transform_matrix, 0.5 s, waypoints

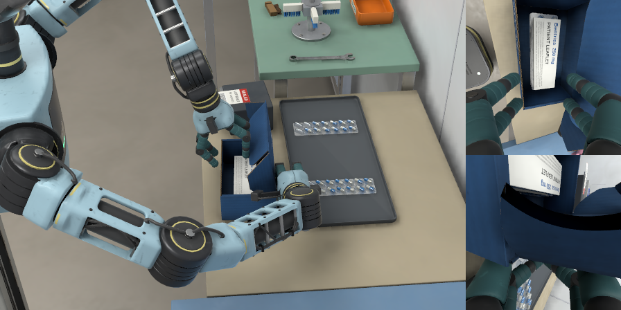R 579 -10 861, 10 90 -42, 5 42 91, 0, tips 18 -4 131, 19 7 131, -19 5 131, -19 -6 130. L 459 23 934, 29 -6 -95, 94 -19 30, 55, tips 19 35 131, 19 -35 131, -19 -35 131, -19 35 131. Base. Camera 227 -1233 1961, 15 76 -63, 98 -21 -3
right matrix: -0.993 0.047 0.105 0.579 0.115 0.421 0.900 -0.010 -0.001 0.906 -0.423 0.861; gripper: 0.000; thumb: 0.018 -0.004 0.131; index: 0.019 0.007 0.131; middle: -0.019 0.005 0.131; ring: -0.019 -0.006 0.130
left matrix: 0.197 0.935 0.294 0.459 0.980 -0.189 -0.057 0.023 0.002 0.299 -0.954 0.934; gripper: 0.055; thumb: 0.019 0.035 0.131; index: 0.019 -0.035 0.131; middle: -0.019 -0.035 0.131; ring: -0.019 0.035 0.131
base: 0.000 0.000 0.000

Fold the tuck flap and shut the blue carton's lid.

right matrix: -0.993 0.047 0.105 0.579 0.115 0.420 0.900 -0.010 -0.002 0.906 -0.423 0.861; thumb: 0.018 0.005 0.126; index: 0.019 -0.010 0.123; middle: -0.019 -0.009 0.123; ring: -0.019 0.009 0.123
left matrix: 0.197 0.937 0.290 0.429 0.980 -0.189 -0.055 0.035 0.003 0.295 -0.955 0.973; thumb: 0.019 0.036 0.131; ring: -0.019 0.037 0.131
